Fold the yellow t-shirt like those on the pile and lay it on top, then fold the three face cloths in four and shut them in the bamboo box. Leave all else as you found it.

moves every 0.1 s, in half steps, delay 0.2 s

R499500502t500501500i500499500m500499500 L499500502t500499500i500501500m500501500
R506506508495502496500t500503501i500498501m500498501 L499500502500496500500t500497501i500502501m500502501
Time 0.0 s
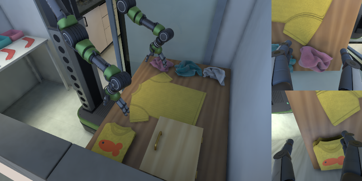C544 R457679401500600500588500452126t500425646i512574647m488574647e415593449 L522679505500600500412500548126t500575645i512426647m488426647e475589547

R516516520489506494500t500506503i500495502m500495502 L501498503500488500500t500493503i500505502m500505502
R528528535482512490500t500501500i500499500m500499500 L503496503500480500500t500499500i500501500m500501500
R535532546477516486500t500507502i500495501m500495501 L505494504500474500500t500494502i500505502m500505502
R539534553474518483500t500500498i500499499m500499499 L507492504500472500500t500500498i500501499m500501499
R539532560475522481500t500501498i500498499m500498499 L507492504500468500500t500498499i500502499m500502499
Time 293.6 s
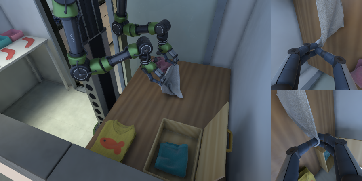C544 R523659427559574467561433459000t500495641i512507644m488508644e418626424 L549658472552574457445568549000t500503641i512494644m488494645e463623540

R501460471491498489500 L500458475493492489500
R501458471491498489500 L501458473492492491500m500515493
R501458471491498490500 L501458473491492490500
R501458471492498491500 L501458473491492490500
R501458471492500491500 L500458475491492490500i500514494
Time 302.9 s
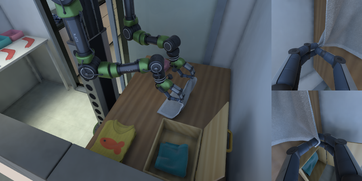C544 R546667399570560461553420471000t500495641i512507644m488508644e431627426 L571667445570560462447580529000t500503641i512495645m488495645e483627524

R508520494 L510518495
R506516496 L508516496
R503512497 L503512499
hold
hold
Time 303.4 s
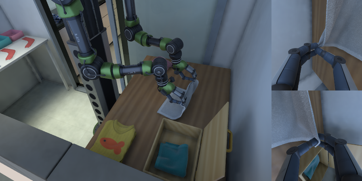C544 R548671398569561462554421470000t500495641i512507644m488508644e433627426 L573671444569561462446579529000t500503641i512495645m488495645e485627522

hold
R491506508499500502500 L492506506
R482510511 L487508508500502500500
R474514514499502502500 L479512512
R471514516 L477514513500504500500
R471516518500504500500 L476518515
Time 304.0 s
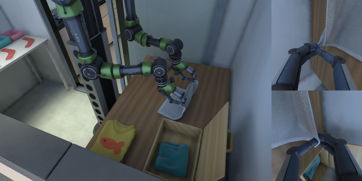C544 R547672398569562462554421471000t500495641i512507644m488508644e432627426 L572672444569561462446579529000t500503641i512495645m488495645e484627524

R471518518 L476520515502504501500
R471520518502504501500 L476522515
R471522518 L476522515501504503500
R471524518502504501500 L477522513
R471524518 L477524513499504502500
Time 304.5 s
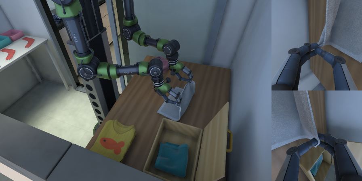C544 R541675401568562461554422469000t500495641i512507644m488508644e427627427 L568675447568562461446579531000t500503641i512495645m488495645e481626527

R471526518500504500500 L477524513
R471526516 L478526516500504500500
R471528516501504503500 L476528515502504501500
R471530518 L476530515
R468534519503502503500 L476534515503502503500
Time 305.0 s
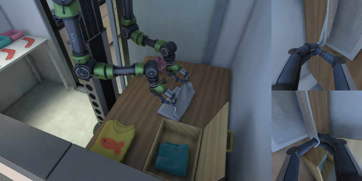C544 R536679405567562459553422468000t500495641i512507644m488508644e422626427 L563679449567562459446578532000t500503641i512495645m488495645e477626530

R468536519503502503500 L475536517
R469540517 L473538516503502505500
R469540517501502504500 L473540516
R471540518501502504500 L475540517501504504500
R471538516503504505500 L478540516501504503500
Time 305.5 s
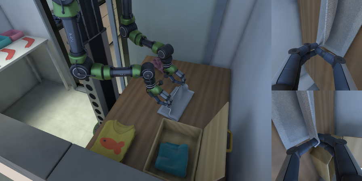C544 R530686408565564459554423465000t500495641i512507644m488508644e418626427 L559686452565564459445576534000t500503641i512495645m488495645e475626533

R474536514 L480538514503504503500
R478534514 L482534511
R482532511501502503500 L484530509501502503500
R484528509 L487526508
R487524508 L489524507
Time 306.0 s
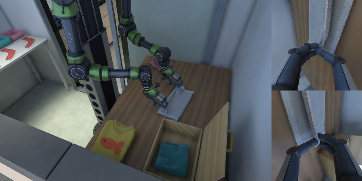C544 R525693411562566459556425464000t500495641i512507644m488508644e416625426 L555693455563566459445575537000t500503641i512495645m488495645e474625535

R487522506 L492522506
R490520505 L492520506
R492516504 L494516504
R494512504 L495512503
R497508503t500514493 L497508501
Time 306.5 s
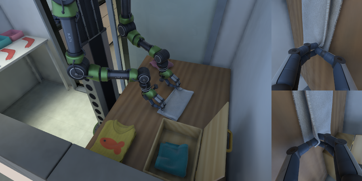C544 R523697412562567458556426463000t500495641i512507644m488508644e415625426 L553697456562567458444575537000t500503641i512495645m488495645e473625536

R499504502t500509496i500491497m500491496 L500504500t500491495i500509495m500510495
R503500499t500497502i500501501m500501500 L503500499t500503501i500499500m500500499
R503498497t500489504i500507502m500507502 L503498497t500513504i500491502m500491501
R503496497t500487504i500510502m500509502 L503496497i500491502
R503496497t500487504i500510502m500509502 L503496497t500513503i500489502m500488502
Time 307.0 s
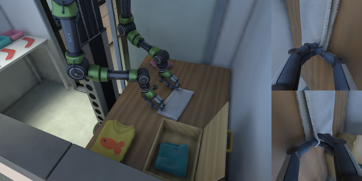C544 R523698412562567458556426463000t500494642i512508645m488509645e415625426 L553697456562567458444575537000t500504642i512494645m488494645e473625535

R503496497t500493502i500506501 L503496497t500506501i500494501m500494501
R503496499t500494500i500504500m500505500 L505496497t500506500i500494500m500494500
R503496499t500494500m500503500 Lt500504500i500496500m500496500
R503498499 L503498499
hold
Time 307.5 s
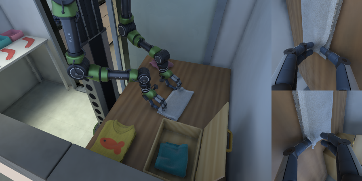C544 R524697412562567458556426463021t500481645i512519647m488519647e416625426 L554696456562567458444575537020t500519645i512482647m488482646e474625535

hold
hold
R499500502 L498498499
R497496501 L497496501
R494496504 L494494504
R490496505 L492496506
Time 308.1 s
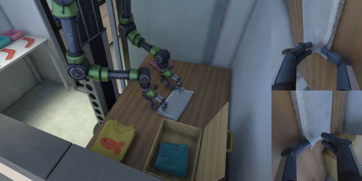C544 R524696412562567458556426463025t500478645i512520647m488520647e416625426 L554696455562567458444575537024t500521645i512480647m488480646e474625535

R487498508t500500501 L486498510
R482500511t500502500 L481500513
R478500514 L476500515
R476500515 L476500515
R476500515 L476498515
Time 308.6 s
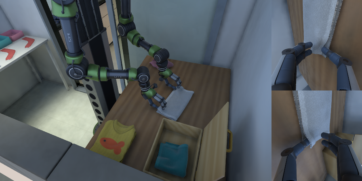C544 R522695413562567458556426463025t500478646i512520647m488520647e413625425 L552695457562567458444575537024t500521645i512480647m488480646e472625537

R478498516 L478498514
R479496512 L479496512
R482492511 L482492511
R484486509 L484488509
R486482510 L486482510
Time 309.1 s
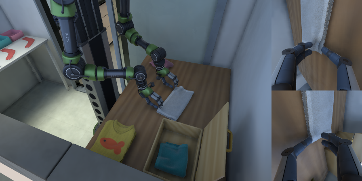C544 R518695416562567458556426463024t500479646i512520647m488520647e409624424 L547694459562567458444575537024t500521645i512480647m488480646e469624541

R487476508 L487476508
R487470508 L487470508
R487466508 L487466506
R489464507 L489466507
R492474506 L492474504
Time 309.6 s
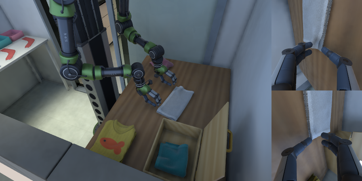C544 R515690417562567458556426463024t500479646i512520647m488520647e406623423 L545690461562567458444575537024t500521645i512480647m488480646e467623544

R495486503
hold
hold
hold
R510498501497488508500t500499500i500501500m500501500 L502498507499492504500t500501500i500499500m500499500
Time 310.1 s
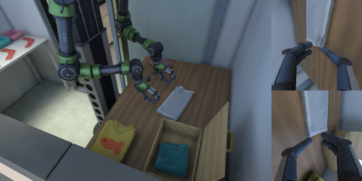C544 R514686418562567459556426463024t500479646i512520647m488520647e405623423 L544686462562567458444575537024t500521645i512480647m488480646e467622546

R521496501495478515500t500498500i500503500m500503500 L505496516498486506500t500502500i500497500m500498500
R531494502495468521500 L509496524497478509500m500498500
R535496503494464525500t500497500i500503500m500503500 L511496529496474511500t500503500i500497500m500497500
R535496503493462527500 L513494532496470513500
R535496503493462527500t500497500i500503500m500502500 L514492534495468515500t500503500i500497500m500496500
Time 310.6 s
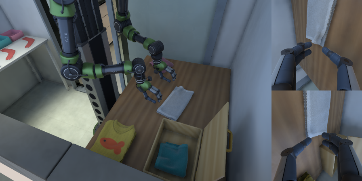C544 R517685419561571465567430473029t500476646i512523647m488523647e410624424 L545685465563569463438573530028t500523645i512478647m488478646e465622545

R535496503493462527500i500502500m500502500 L513492536494466517500
R534498505493462527500t500498500i500503500m500503500 L514492539494464517500t500504500i500496500m500496500
R534498505491464527500 L516492541494462519500
R534498505491464527500t500498500i500503500m500503500 L518490542494460519500t500504500i500496500m500496500
R534498505491464527500t500498500i500502500 L517488544494458519500
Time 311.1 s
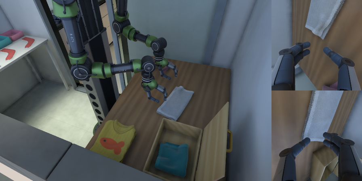C544 R523684419555580475581442493035t500473646i512526647m488526647e420626426 L547683471562574473427567515037t500527645i512474647m488474647e464622543

R534500505493462527500t500497500i500502500m500502500 L517488544494458519500t500504500i500496500m500496500
R533500507493462527500 L518490546493458521500
R533500507494462525500t500498500i500502500m500502500 L520490547493456521500t500504500i500496500m500496500
R535502508495462526500 L520488547493456521500
R535502508496462524500t500498500i500503500m500503500 L518488546493456521500t500504500i500496500m500496500
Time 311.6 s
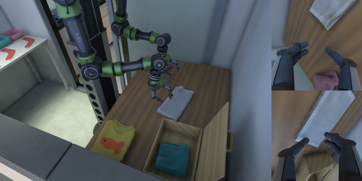C544 R530684421545588484589458520041t500470646i512529647m488529647e435627427 L551681481557581488418555488047t500533645i512469647m488468647e462623538

R539504509498462525500i500502500 L518488546495456521500
R539506511498464525500t500497500i500502500m500502500 L520490547495456520500t500504500i500496500m500496500
R540508512501464523500t500498500 L520490547494458519500
R540512512501464523500t500498500i500502500m500502500 L518490546494458519500t500504500i500496500m500496500
R540514512501462523500 L517490544494460519500
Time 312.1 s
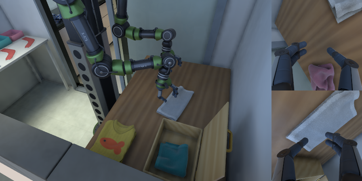C544 R537685423533594492587474542047t500467646i512531647m488531647e449625428 L555679490547588499418543461057t500538645i512464647m488464647e464624532

R540516513498462525500t500498500i500503500m500503500 L518490542494460519500t500503500i500496500m500497500
R538516513498462525500i500502500 L516492541494462517500
R536518512499462523500t500497500i500503500m500503500 L516492539494464517500t500503500i500497500m500497500
R532518511501462523500t500498500i500502500m500502500 L515492537495466515500
R527520509501462523500t500498500i500502500m500502500 L512492534495470515500t500503500i500497500m500497500
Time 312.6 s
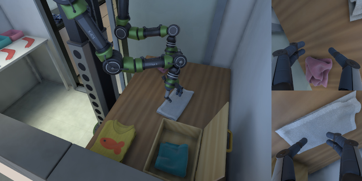C544 R545688425518598498577487563052t500465646i512534647m488534647e463621429 L558677498535594506427531439065t500542645i512460647m488460647e468625528

R523520508501462523500 L513492532497472514500i500498500
R517520506499464523500t500499500 L509494528498476512500t500501500
R511520504499474516500t500499500i500501500 L506496521499482508500
R506520502 L502498511499490504500
R501522503
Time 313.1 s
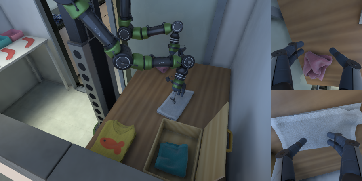C544 R549692427503600501560498580056t500463646i512536647m488536647e475616431 L560675504525596509437523426070t500544645i512457647m488457647e472626525

R502522501
R500524500
R500526500 L498502499
R500528500
R500526500
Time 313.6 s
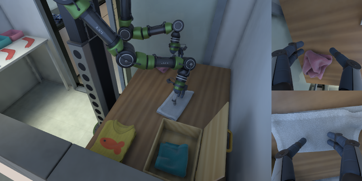C544 R550696427501600501558499581056t500463646i512536647m488536647e478614432 L560675505524597509438523425070t500544645i512457647m488457647e473626525

R499520502
hold
hold
Rm500501500
hold
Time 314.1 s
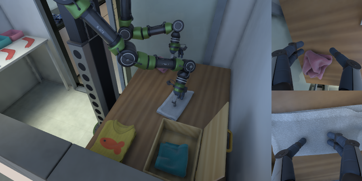C544 R550699427501600501558499581056t500462646i512536646m488536647e479613432 L560675505524597509438523425070t500544645i512457647m488457647e473626525

Ri500501500
Ri500500501m500500499
Rt500505500i500497500m500496500
Rt500510498i500493499m500493499
Rt500513497i500491498m500491499
Rt500513497i500489498m500490498
R498504499t500508499i500492499m500492499
hold
Rt500500501i500497501m500497501
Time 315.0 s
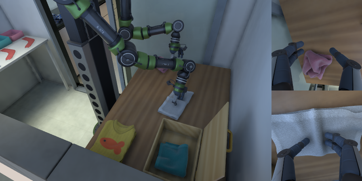C544 R550699427501600501558499581034t500476643i512527645m488526645e479613432 L560675505524597509438523425070t500544645i512457647m488457647e473626525

Ri500499501m500499501
Rt500498501i500500501m500500501
Rt500497502i500502501m500502501
Rt500500501i500499500m500499500
Rt500505499i500496499m500496499
Rt500512497i500491498m500491498
Rt500517494i500486496m500487496
Rt500518493i500485496m500485496
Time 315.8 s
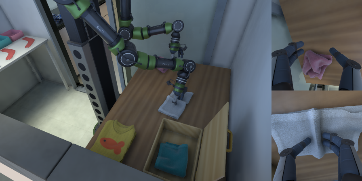C544 R550699427501600501558499581026t500478644i512522645m488522645e479613432 L560675505524597509438523425070t500544645i512457647m488457647e473626525

Rt500514495i500487497m500488497
Rt500510497
Rt500511496i500490497m500490497
Ri500490497
Rt500513494i500488496m500488496
Rt500515493i500487495m500487495
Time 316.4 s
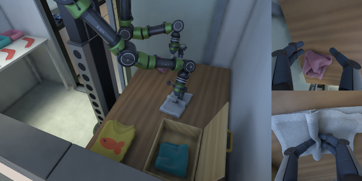C544 R550699427501600501558499581005t500490642i512511645m488512644e479613432 L560675505524597509438523425070t500544645i512457647m488457647e473626525

Rt500516493i500487495m500486495
Ri500486495
Rt500516492
Rt500517491m500485494
hold
Ri500485494
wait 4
R498498499 L498496499
R498486499e500482500 L498484499e500482500
R498466499e500464500 L498464499e500464500
R498448499e500448500 L498448499e500448500
R500440500e498442499 L497440501e500442500
R498442499e500442500 L497444501e500442500
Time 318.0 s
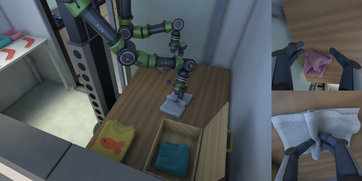C544 R550695427501600501558499581004t500490642i512511645m488511644e479609432 L560671505524597509438523425070t500544645i512457647m488457647e473622525

R498456499e502448501 L497456501e500450500
hold
hold
hold
hold
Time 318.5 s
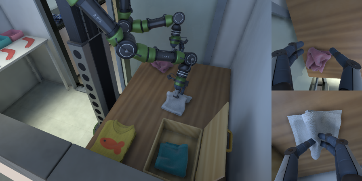C544 R550687427501600501558499581004t500490642i512511645m488511644e479601432 L560663505524597509438523425070t500544645i512457647m488457647e472614525

R497486501501498498500
R497474501
R497464501501498496500
R498460499
R498460499501500496500
R498460499501500496500
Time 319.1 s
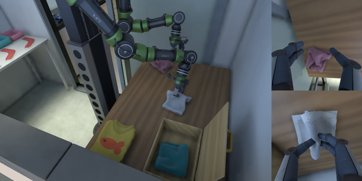C544 R550683427502600501558498582004t500490642i512511645m488511644e476602431 L560663505524597509438523425070t500544645i512457647m488457647e472613525

R498460499502498494500
R496460499
R497462497501498496500
R497460497501498496500
R499462497501498496500
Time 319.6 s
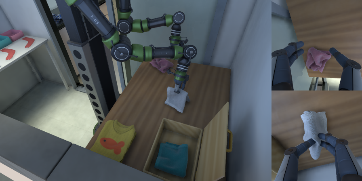C544 R550675427505600502557495582004t500490642i512511645m488511644e472605431 L560663505524597509438523425070t500544645i512457647m488457647e472613525

R496464499502498494500
R496464499502500494500
R497464497503500492500
R496464492503498492500
R495466490501498490500
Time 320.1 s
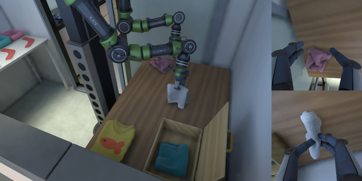C544 R550669426508600503556493582004t500490642i512511645m488511644e469606430 L560663505524597509438523425070t500544645i512457647m488457647e472613525

R496466488501498490500
R494466485501498490500
R494466485501498490500
R495470484501498490500
R496478488
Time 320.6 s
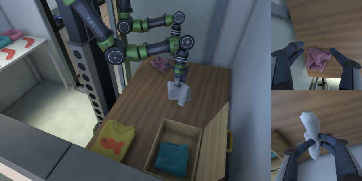C544 R549661424514599505555488583004t500490642i512511645m488511645e464608429 L560663505524597509438523425070t500544645i512457647m488457647e472613525

R496488492501500496500t500517492
hold
hold
hold
Rt500517491
